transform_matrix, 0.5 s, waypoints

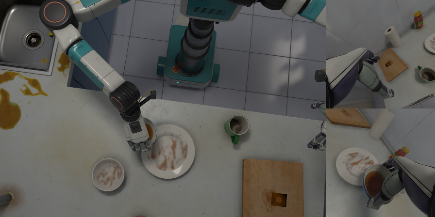R 549 -183 138, -1 0 -100, 92 40 0, 93, tips 15 -13 120, 22 109 116, 5 109 122, -12 107 118, -29 99 100. L 481 310 380, 0 0 -100, -100 0 0, 93, tips 15 10 122, 21 -103 119, 4 -105 123, -13 -106 119, -28 -102 98. Camera 615 -107 1157, -16 -1 -99, -14 99 1
right matrix: -0.399 0.917 -0.005 0.549 0.917 0.399 0.000 -0.183 0.002 -0.005 -1.000 0.138; gripper: 0.093; thumb: 0.015 -0.013 0.120; index: 0.022 0.109 0.116; middle: 0.005 0.109 0.122; ring: -0.012 0.107 0.118; little: -0.029 0.099 0.100
left matrix: 0.001 -1.000 0.000 0.481 -1.000 -0.001 0.000 0.310 0.000 0.000 -1.000 0.380; gripper: 0.093; thumb: 0.015 0.010 0.122; index: 0.021 -0.103 0.119; middle: 0.004 -0.105 0.123; ring: -0.013 -0.106 0.119; little: -0.028 -0.102 0.098

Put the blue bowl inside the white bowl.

right matrix: -0.665 0.746 -0.002 0.571 0.746 0.665 -0.002 -0.069 0.000 -0.003 -1.000 0.154; gripper: 0.092; thumb: 0.012 0.002 0.122; index: 0.021 0.093 0.121; middle: 0.005 0.096 0.124; ring: -0.012 0.103 0.120
left matrix: 0.001 -1.000 0.000 0.481 -1.000 -0.001 0.000 0.311 0.000 0.000 -1.000 0.380
